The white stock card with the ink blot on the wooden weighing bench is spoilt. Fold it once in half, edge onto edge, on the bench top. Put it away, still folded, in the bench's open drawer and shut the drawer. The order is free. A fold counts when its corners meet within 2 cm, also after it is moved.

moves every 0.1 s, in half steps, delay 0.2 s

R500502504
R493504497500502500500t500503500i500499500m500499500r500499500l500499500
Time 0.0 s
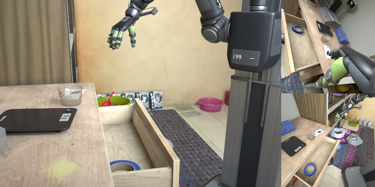C516 R484533553500600500430500428084t516498613i525600610m507602614r489602610l471598591e551463528

R483508489500504500500t500509501i500497501m500498500r500497501l501497501
R470510478500506500500t500503500i500499500r500497501
R460512470500508500500t500504501i500498501r500497501l500497502
R455514466500510500500t500500499i500499500m500497500r500496501l500501500
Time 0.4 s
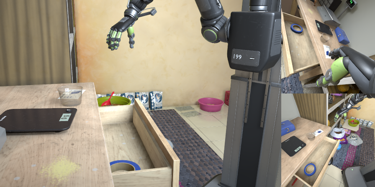C516 R482534551500600501429500430081t516503614i525599610m507601614r489600610l471595592e550464527

R456516464500510500500t500502500i500497501m500495500r500496500l500500501
R456516464497510501500i500496501m500495500r500495500l500498501
R455514466497510501500t500503500i500495501m500495500r500496500
R455514466499510502500i500495501m500495500r500495500l501494503
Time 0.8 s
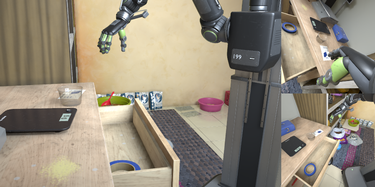C516 R472537543501600501424501435075t516504614i525595611m506597614r489595611l471595592e547467523

R455514466500510500500t500503500i500496501m500495500r500496500l500498501
R454514463500510500500t500503500i500497501m500495500r500496500l501495502
R454516463499510502500t500503499m500495500r500496500
R456516464499510502500t500508500i500496501m500495500r500495500l500495502
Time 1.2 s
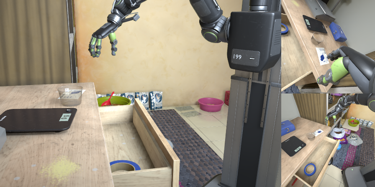C516 R463539535501600500420501440066t516507614i525587613m506591614r489590611l471590595e544471520

R455514466499510502500t500509500m500495500l500496501
R455514466499510502500t500505500i500497500m500495500r500496500l500495501
R455514466500510500500t500504500i500496500m500495500r500495500
R456514464500510500500t500504500i500496500m500495500l500501500
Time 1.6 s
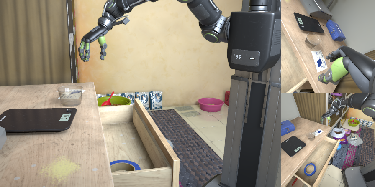C516 R453542527500600500416500447053t516515614i525582614m506586614r489585611l472584597e541476517

R456516464499510502500t500504500i500497500m500495500r500495500l500497501
R459520467499510502500t500504500i501498500m500495500r500495500l500495501
R463524473499510502500t500505500i501499500m500495500r500495500l500493502
R469536481499512502500t500505500i500498500m500495500r500495500l500494501
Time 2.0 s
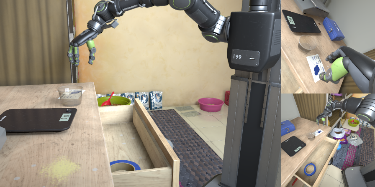C516 R443545518500600500412500453042t517519614i524574614m506580614r489579611l472581598e537483515

R476548491500514500500t500505500i500498500m500495500r500495500l500495501
R484548498500512500500t500505500i500498500m500495500r500495500l500498500
R489542500499510502500t500505500m500496500l500498500
R495526502t500505500
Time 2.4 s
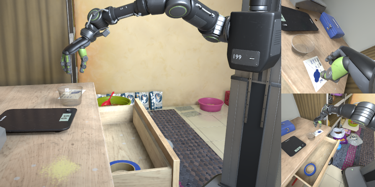C516 R437553514501600500408501461033t517524614i525572614m506574614r489573611l472574599e533490514

R499512504t500504499i500497500l500499500
Rt500509497i500495499m500497499
Rt500501500i500499500m500499500l501498500
Ri500502500
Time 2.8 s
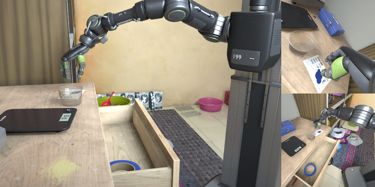C516 R436558514500600500407500464025t517529613i525569614m506571614r489571611l472573599e532493513

hold
hold
R502502505
R502502507
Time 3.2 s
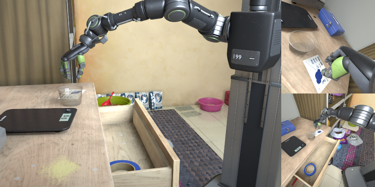C516 R436558514500600500407500464023t517530613i525568613m506570614r489571611l473571599e531493513

hold
hold
R501506503
R500524500
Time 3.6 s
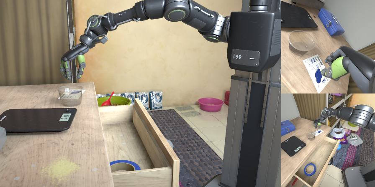C516 R436558514500600500407500464023t517530613i525567613m506570614r489571611l473571599e531493513

R497542497
R496550499
R499546502
R503530503
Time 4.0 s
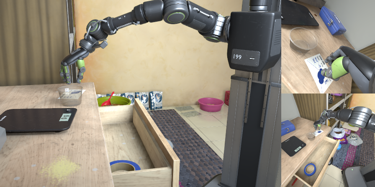C516 R435563513500600500407500464023t517530613i525567613m506570614r489571611l473571599e531495513

hold
hold
hold
hold
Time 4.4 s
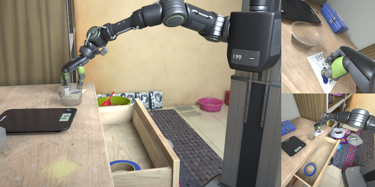C516 R435568513500600500407500464023t517530613i525567613m506570614r489571611l473571599e529497513

R501506503
R501510503
R500512504
R500512504
R500512504
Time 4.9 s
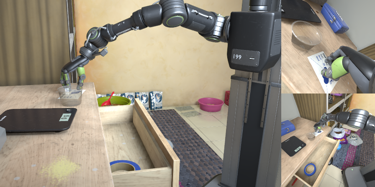C516 R435569513500600500407500464023t517530613i525567613m506570614r489571611l473571599e529498513

R501510503
R501510503
R501510503
R502512505
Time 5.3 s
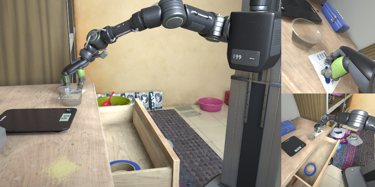C516 R435571513500600500407500464023t517530613i525567613m506570614r489571611l473571599e529499513

R502512505
R500512504
R501502503
Rt499500500
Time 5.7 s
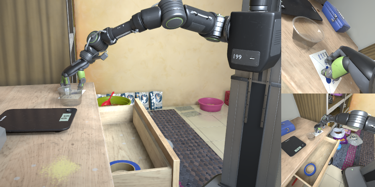C516 R435572513499600500407500464022t517530613i525567613m506570614r489571611l473571599e528499514

hold
hold
hold
Rm500501500
hold
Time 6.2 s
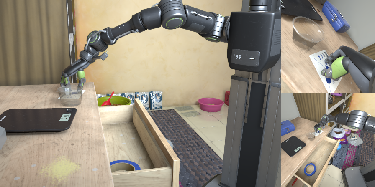C516 R435572513500600500407500464023t516530613i525567613m506570614r489571611l473571599e529500513

R501506503498502499500
R502508507
R505508521t501501500
R509508533
R510508540m500499500
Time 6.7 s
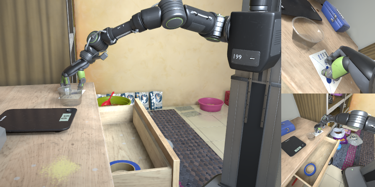C516 R436572513500600499406500465022t516530613i525567613m506571614r489571611l473571599e528500514

R509508542t500499500
R508508540
R507508531t499498500
R505508519
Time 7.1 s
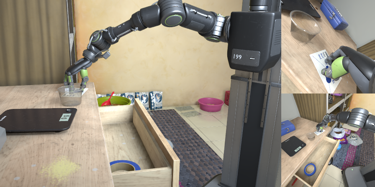C516 R437572520500600499406499465022t517531613i525567613m506571614r489571611l473571599e528498515

R502500511
R500482506501498498500
R500474506502494501500t499497500i500506500m500502500r500502500l500502500
R501480503504486506500
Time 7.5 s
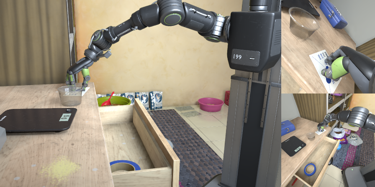C516 R438572523500600500406500465023t516530613i525567613m506570614r489571611l473571599e528497516

R501492503506480507500t500496500i500507500m500504500r500504500l500503500
R501498503506476507500t500497500i500507500m500504500r500504500l500503500
R500500504505474508500t500497500m500504500l500503500
R500498504505474508500t500496500i501508500m500505500r500505500l499506499
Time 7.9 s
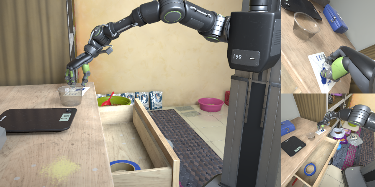C516 R438568523496600503411498454028t516527613i524570614m506573614r489574611l473573599e528495517

R500496504508476507500m500503500r500503500l500504499
R499496502508476507500t500494500i501509500m500505500r500505500l500506499
R499498502505474508500t500497500i500506500m500502500r500502500l500503499
R500498504505474508500t500494500i500509500m500506500r500506500l500506499
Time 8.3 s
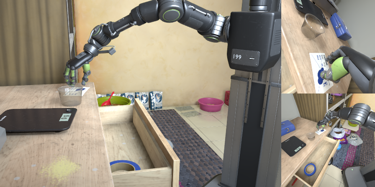C516 R437567524490599507421496438037t516523613i525574614m506578614r489578611l472577599e527494519

R500498504508476507500t500498500i500504500m500502500r500502500l499503499
R500498504508476507500t500493500i500508499m500507500r500507500l500506498
R500500504506474507500t500497500i500503500m500503500r500503500l499505499
R500498506505474508500t500493500i500507499m500507500r500507500l499508498
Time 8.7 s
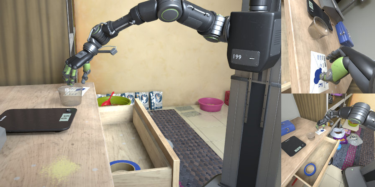C516 R437566524482598510435495424047t516518613i525582614m506582614r489583611l472580598e526493521

R500498504507476509500t500497500i500504500m500502500r500502500l499506498
R501498503507476509500t500493500i500507499m500507500r500507500l500507498
R499498504508474507500t501497500i500503500m500503500r500502500l500504499
R498498506506474507500t501493500i500507498m500507500r500505500l500506497
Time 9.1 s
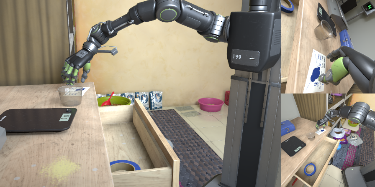C516 R437565524474596510450496413059t516513613i525587613m507588614r489588612l472586596e525493523

R500498506506476507500t500497500i500503499m500502500r500502500l500503499
R500498504505476508500t500493500i500507498m500507500r500507499l500506497
R501498503507474509500t500496500i500504499m500504500r500504500l499505498
R499498502507474509500t500493500i500506499m500507500r500505500l499506497
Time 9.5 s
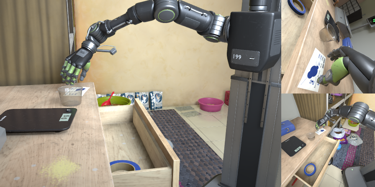C516 R436564524468594510466498406069t516507613i525592612m507593614r489593612l472590595e524494525

R499498504506478507500i500504499
R500500506505484504500t500495500i500504499m500505500r500504499
R500500504503490503500l500502499
hold
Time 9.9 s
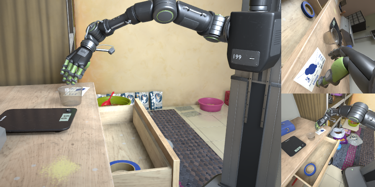C516 R436563524460591508483502401082t516501613i525598610m507600615r489598611l471596592e523495527

R501502503500498500500
hold
hold
hold
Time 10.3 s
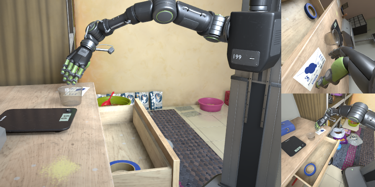C516 R436563524459591508488503401084t516498613i525600610m507602615r489602610l471598591e523495527

hold
Rt500498499i500502499m500501499
Rt500494498i500507496m500504497r500503499l500501500
Rt500489496i500510494m500510494r500506497l499504497
Rt500486495i500514492m500512493r500512493l498509494
Rt500489495i500512492m500510493r500512492l497511491
Ri500510493m500507495r500511493
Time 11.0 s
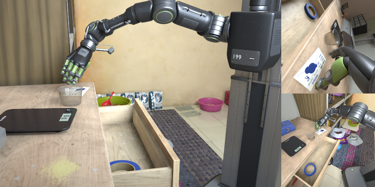C516 R436563525459591508488503401084t516493612i525603608m507606612r488604609l471598591e523495527

Ri500506495r500507495
Ri500506495r500505496
Ri500505496r500504496
Ri501504496r500504496l499503497
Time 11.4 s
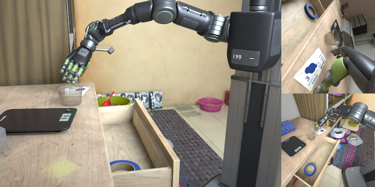C516 R436563524459591508488503401084t516483607i525613603m507617605r489613604l468606584e523495527

Ri501503497
Ri501503497r500504497
Ri500503497r500499499l499503497
Ri500503497r500499499
Ri500503497r500500499
Ri500502497r500505496
Ri500502497l500501499
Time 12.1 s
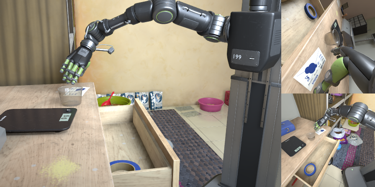C516 R436563524459591508488503401084t516483607i525615602m507617605r489612605l468609582e523495527

R497512501i500502497
R495526502i500503497r500504496
R495536502500502500500i500503497r500502497
R495540502i500503497r500504497
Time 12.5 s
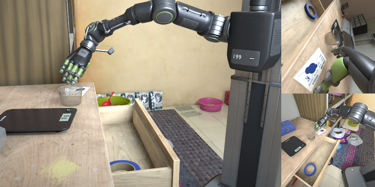C516 R436565524459591508488503401084t516483607i525615602m507617605r489614604l467610581e523496527

R497536501i500503497r500500499
R499532502i500502497r499503497
R500522504i501502497r499504497
Ri501502497
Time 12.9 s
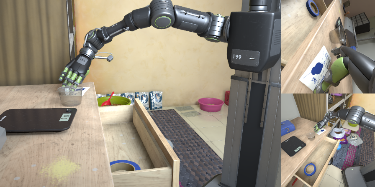C516 R435571524459591508487503401084t516483607i525615602m507617605r489614604l467611580e521500528

Ri501503497r500504496
Ri500503497r500503497
Ri500503497r500501498
R499502502i500502497r500501498
Ri500502497r500501498
Ri500502497r500504496
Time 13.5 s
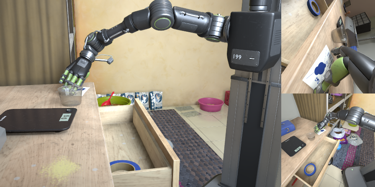C516 R435574524459591508487503401084t516483607i525615602m507617605r489614604l467611580e520501528

R501506503i500503497
R501510503i500503497
R501512503i500503497
R501512503i500502497r500500499
R501502503i501502497r500499499
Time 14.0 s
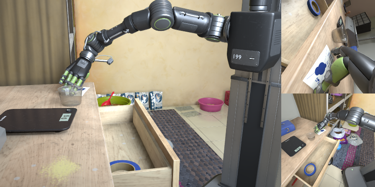C516 R435575524459591508487503401084t516483607i525615602m507617605r489614604l467611580e520502528

Ri502503496r500500499
Ri502503495r500505496
Ri502503494
Ri501499497
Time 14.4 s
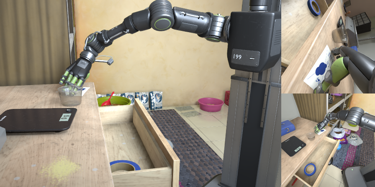C516 R435575524459591508487503401084t516483607i524617601m507617605r489611605l467611580e520502528

Ri500498501r500504496
Ri499497503r500503497
R499506504497500501500i499498503r500503497
R499512504t501499500r500503497
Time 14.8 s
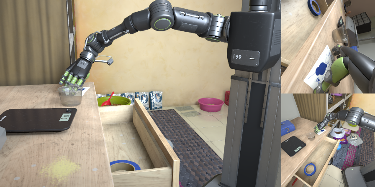C516 R435575524459591508487503401084t516483607i526617597m507617605r489614604l467611580e520502528

R499514504497500501500r500502498
Rt501500500i500499501r500500498l500499501
Rt501504501m500499500r500497501l501495504
R498510506t501510504i500496503m500498501
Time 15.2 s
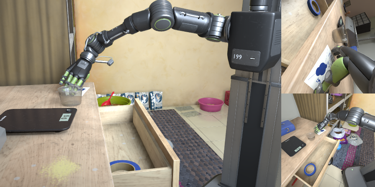C516 R435575524458591507487502401084t515482607i525615599m507617605r489614604l467611580e520503528

Rt501516505i500493504m500496502l501497503
R497508503t502517505i500492504
Rt502516505
Rt503514504m500498501r499499501l501498501
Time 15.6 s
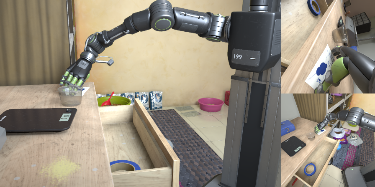C516 R435575524458591508487502401084t513485608i524615600m507615606r489612604l468606584e520502528

Ri501495503
hold
Rt503512503r500499500
Rt503512503i501495503m500499501
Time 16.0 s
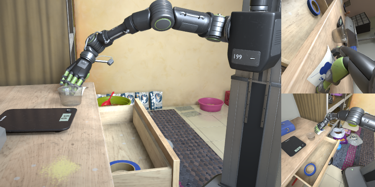C516 R435575524458590508487502401084t512490609i524612602m507613607r488611605l469604586e520502529

R499512502l500500501
R499510502t504512503i501494503r500499500
R499508502498498499500t504512502m500498500r500499501
R499506504l500499501
R499504504t504513502i500492504m500496502r500497502l501497502
R499504502496500500500i500493503l501497502
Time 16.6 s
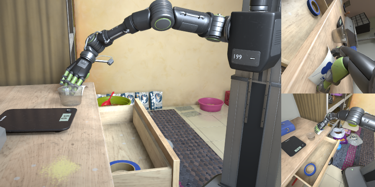C516 R435574524458590507488502401084t512493610i524610603m507611608r488609605l469605586e520502529

hold
R499506502t503510501i500495502m500498501r500498501l500498501
R499504502m500498501r500498501
R499502502t503509501l500499501
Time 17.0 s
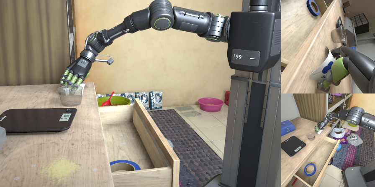C516 R435574524458590506488501401084t513498611i524605606m507608610r488607607l470601588e520502529

R500498500t503508501i500496501m500498501r500498501l501499501
R500498500i500497501
R499496502t502506501m500499501l501498501
R500496504i500498501m500499501r500499501
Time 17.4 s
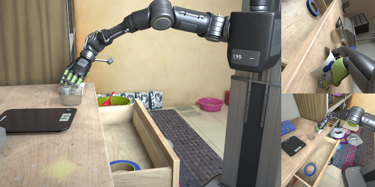C516 R435573524458591506488501401084t514504611i524602607m507606611r488605608l470600589e520501529

R500496504500500500500t501504501i500497501m500499501r500499501
R501498503501504498500m500498501r500498501l500499501
R502500501500510496500t501504501i500497502
R501500503498518493500t501511502i500491504m500492503r500496502l501497502
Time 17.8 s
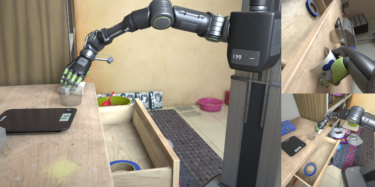C516 R435572524458591506488501401078t516508612i524601608m507605612r489604609l471598590e520501529

R501500503497526490500i500491504m500492503r500493501l501495503
R501500503497530490500t501510501i500491503m500492502r500492501l501495503
R503500503497532490500t501509499i500492502m500493500r500492500l500495503
R503500503495532490500m500495500l500496502
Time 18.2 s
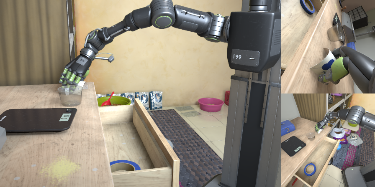C516 R435572524462592509478501402070t516512614i524597610m507600614r489601610l471597591e522499527

R501500503495532492500t500508498i500492502m500494500r500496499l500495502
R501502503495530492500t500510498i500490502m500491500r500493500l501494502
R503502503493530491500t500510497i500490501m500491499r500491500l501493502
R503500503493530491500t501510497i500490500m500491499r500491500l500493502
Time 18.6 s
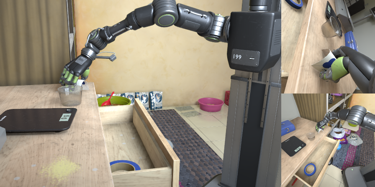C516 R435572524473595515453500412052t517522613i524589613m507591615r489591611l471590595e524498523

R502500505493532491500t501510497i500490500m500491499r500491500l500492502
R502502505493532491500t501509498i500493500m500492500r500491500l500492502
R502502505492532493500t500509499i500494500m500493500r500492500l500492502
R502500505491530495500t500503501i500498500r500493500l500494501
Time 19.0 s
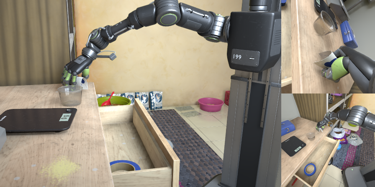C516 R436571524483597515434500425030t517531611i524574614m507581614r489580611l472581597e525497520

R503500503491530495500t499497502i500501500r500494500l500494501
R502500505491530495500t499497501i501500500m500497500r500495500l501495500
R502502505491532495500t500498501i500499500r500496500l501496500
R502502505491528495500t500502500i500498500m500497500r500497500
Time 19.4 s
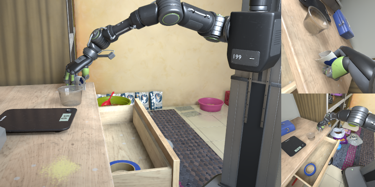C516 R437571525491599512419499442021t517535611i524571614m506574614r489572611l472573599e527496518

R503502503493520497500t500504500i500498500r500497500l500498500
R503502503496512499500m500498500
Rt500502500r500497500l500498500
R500502504m500498500l500498500
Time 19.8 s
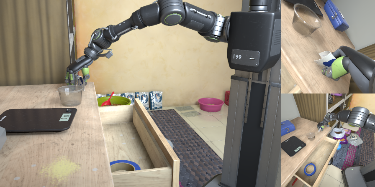C516 R437571525496600507409499459021t517533612i525569614m506571614r489568611l473569599e528496516

Rr500497500l500498500
Ri500498500
Rm500499500l500497500
Rt500498500i500501500m500502501r500502500l500500501
Rt500488501i500511500m500511501r500512501l500510500
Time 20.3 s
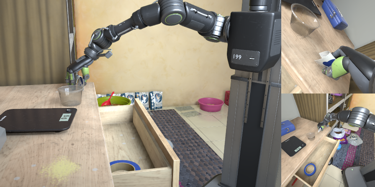C516 R437571525497600507408499461018t516534613i525568614m506569614r489564611l472566599e528496515

Rt500479501i500520500m500516501r500522501l500518498
Rt500478500i500521499m500516500l500520496
Rt500481499i500519497m500514499r500513499
Rt500487499i500512498r500509499
